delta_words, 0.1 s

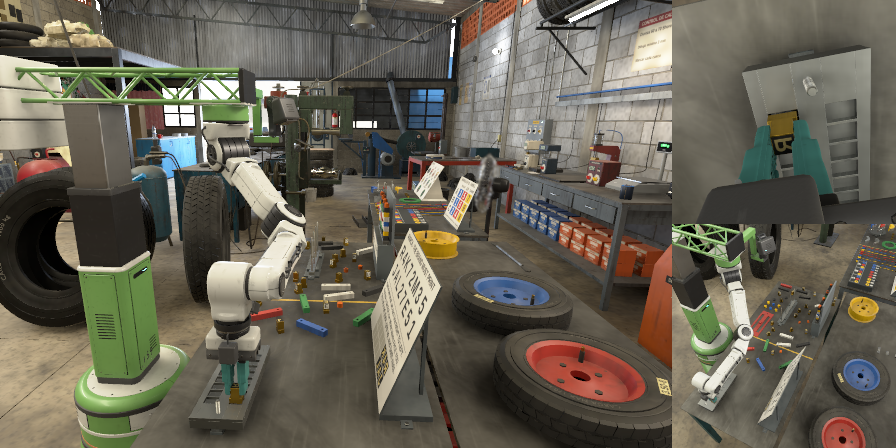R -195 518 694, 0 100 0, -100 0 5, 17. Base. Camera 588, 0 25 97, 100 -1 0

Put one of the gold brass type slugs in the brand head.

R left 1 down 6 close 17
